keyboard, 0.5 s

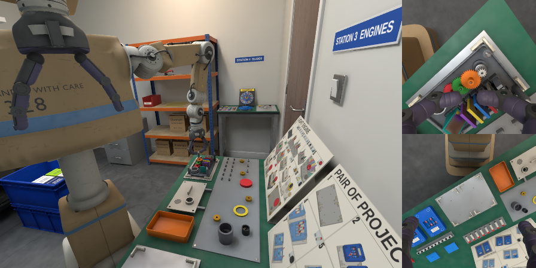R -227 59 319, 0 100 0, 75 0 66, 126, tips 0 -74 146, 0 74 147. L -41 437 888, 0 100 0, 83 0 56, 17, tips 0 17 130, 0 -16 131. Base. Camera 1287, -2 34 94, 100 7 0

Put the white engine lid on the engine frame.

L> a17 f1 s101 e19
